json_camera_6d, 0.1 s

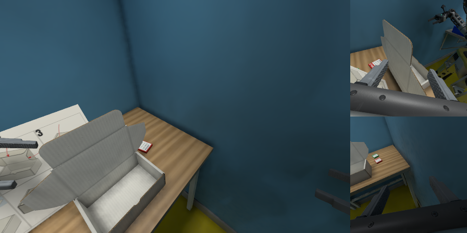R 380 167 335, -51 -17 84, 83 -33 44, 86. L -345 103 302, 90 12 42, 22 69 -68, 85. Base. Head -8 37. Camera 1335, 0 -80 -61
{"right": {"position": [0.380, 0.167, 0.335], "rotation": [-0.202, -0.929, -0.310, 0.834, -0.329, 0.443], "gripper": 0.086}, "left": {"position": [-0.345, 0.103, 0.302], "rotation": [0.373, -0.710, -0.598, 0.224, 0.694, -0.684], "gripper": 0.085}, "base": [0.000, 0.000, 0.000], "head": [-0.145, 0.650]}

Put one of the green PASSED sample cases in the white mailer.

{"right": {"position": [0.380, 0.167, 0.334], "rotation": [-0.201, -0.929, -0.312, 0.834, -0.329, 0.442], "gripper": 0.086}, "left": {"position": [-0.344, 0.103, 0.301], "rotation": [0.373, -0.709, -0.598, 0.225, 0.695, -0.683], "gripper": 0.085}, "base": [-0.001, 0.000, 0.023], "head": [-0.145, 0.650]}
